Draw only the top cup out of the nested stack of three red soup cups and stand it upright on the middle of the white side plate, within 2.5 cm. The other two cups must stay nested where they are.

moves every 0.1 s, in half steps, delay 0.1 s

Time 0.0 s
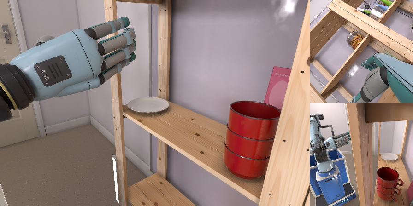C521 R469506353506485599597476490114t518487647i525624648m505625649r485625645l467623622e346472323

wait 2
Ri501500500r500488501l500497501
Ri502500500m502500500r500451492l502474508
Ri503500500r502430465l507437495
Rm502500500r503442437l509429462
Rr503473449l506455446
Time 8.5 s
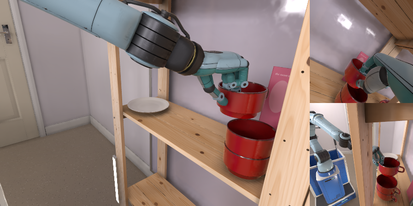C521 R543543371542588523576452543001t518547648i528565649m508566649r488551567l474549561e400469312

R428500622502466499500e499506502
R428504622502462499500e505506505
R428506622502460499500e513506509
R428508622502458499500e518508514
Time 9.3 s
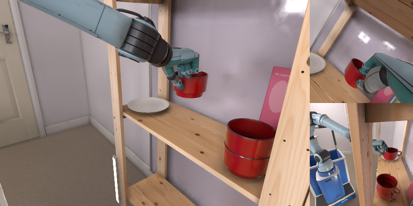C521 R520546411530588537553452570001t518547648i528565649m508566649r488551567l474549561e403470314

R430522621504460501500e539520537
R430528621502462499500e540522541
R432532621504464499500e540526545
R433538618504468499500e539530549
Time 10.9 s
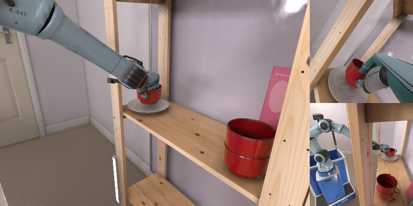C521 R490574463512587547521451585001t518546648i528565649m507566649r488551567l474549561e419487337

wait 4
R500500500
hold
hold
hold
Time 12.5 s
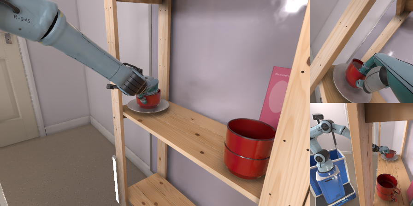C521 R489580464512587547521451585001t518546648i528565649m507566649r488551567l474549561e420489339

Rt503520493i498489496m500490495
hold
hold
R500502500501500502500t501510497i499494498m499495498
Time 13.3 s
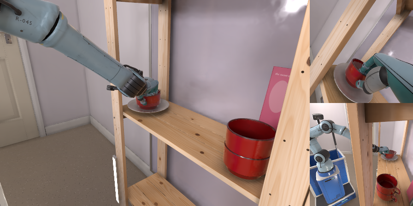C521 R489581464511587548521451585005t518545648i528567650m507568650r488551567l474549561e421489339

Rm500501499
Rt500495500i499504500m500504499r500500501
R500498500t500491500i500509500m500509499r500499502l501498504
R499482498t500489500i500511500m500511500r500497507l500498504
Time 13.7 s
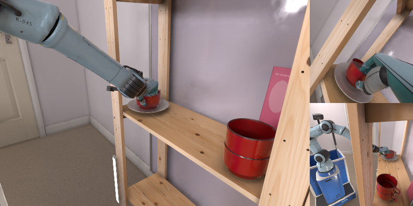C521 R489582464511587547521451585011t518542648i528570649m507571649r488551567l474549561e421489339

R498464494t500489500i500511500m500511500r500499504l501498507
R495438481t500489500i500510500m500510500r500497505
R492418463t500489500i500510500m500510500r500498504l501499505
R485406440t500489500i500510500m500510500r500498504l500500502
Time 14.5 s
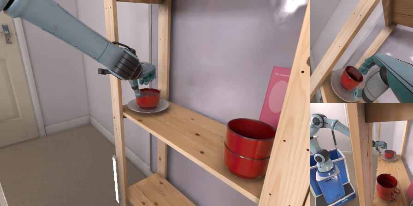C521 R486561450512587548521450584056t518519648i528592649m507593649r488547577l474547571e412477327

R484472436r500501501
R491484461
hold
hold
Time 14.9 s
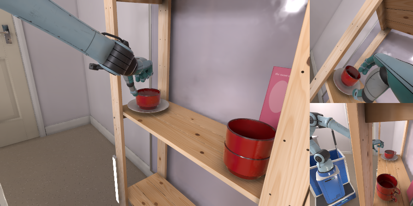C521 R483557440512587548521451584056t518519648i528592649m507593649r488548578l474547571e405472319

hold
hold
hold
hold
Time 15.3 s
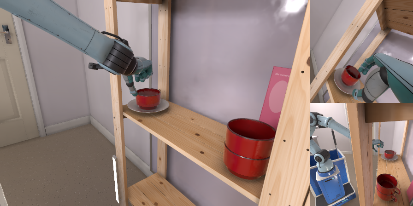C521 R483556440511587548521451585056t518519648i528592649m507593649r488548579l474547571e405472318

hold
hold
hold
hold
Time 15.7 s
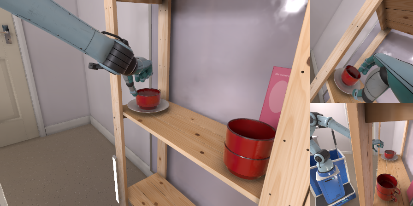C521 R483556440511587548521451585056t518519648i528592649m507593649r488548579l474547571e405472318

hold
hold
hold
hold
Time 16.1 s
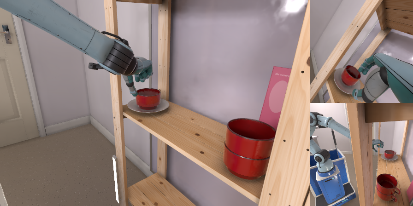C521 R483556440511587548521451585056t518519648i528592649m507593649r488548579l474547571e405472318

done
